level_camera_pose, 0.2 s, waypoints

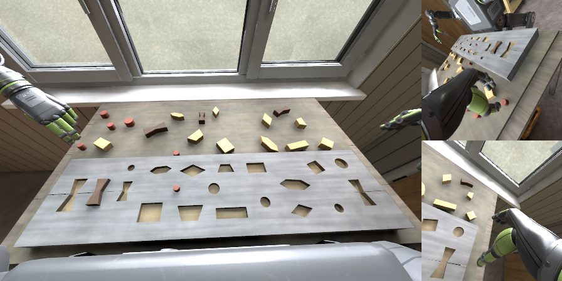R 459 264 202, 0 100 1, 12 -1 99, 96, tips 15 -12 123, 21 106 124, 4 106 125, -13 107 122, -28 104 102. L -446 331 286, 1 100 -1, -90 1 44, 37, tips 15 -20 125, 24 -73 125, 7 -73 125, -10 -40 66, -21 -39 60. Base. Head -2 51. Camera 425, 0 78 63, 100 0 0
R615566300500600501512499599096t500500500i500500500m500500500r500500500l500500500 L388583322501600499410501544037t500500500i500500500m500500500r500500500l500500500 B500500500 E500500

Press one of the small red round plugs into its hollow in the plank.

L387588323500600500411500545038i500499500m500499500
